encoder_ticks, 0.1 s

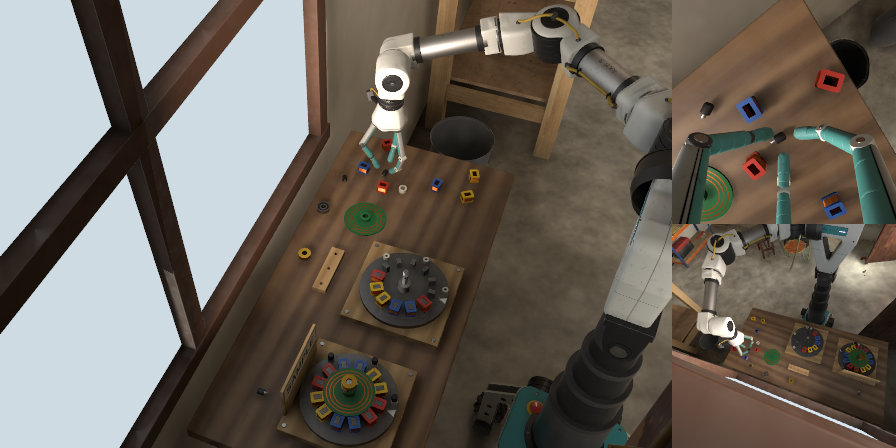R joints 94 41 -111 65 -81 73 -8, 648 -270 32, 0 0 -100, -86 -51 0, 29, tips 0 -21 199, 18 10 200, -18 10 200. Torso joints 355. Base. Camera 147 951 1386, 30 -56 -77, -89 -46 0
3119,2512,789,2791,1132,2880,1963,29,0,-21,199,18,10,200,-18,10,200,355,0,0,2048

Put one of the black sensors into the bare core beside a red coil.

3101,2508,789,2783,1128,2865,1943,16,0,-18,198,12,7,198,-13,7,198,355,0,0,2048
